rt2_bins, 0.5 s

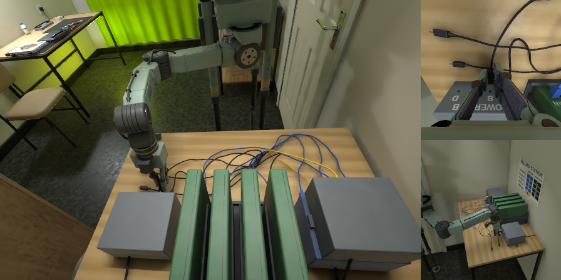R 720 -342 54, 12 -2 -99, 12 99 0, 12. Camera 1054 -142 592, -67 -5 -74, 5 99 -11

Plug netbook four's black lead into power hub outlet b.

0 133 127 128 128 128 130 255
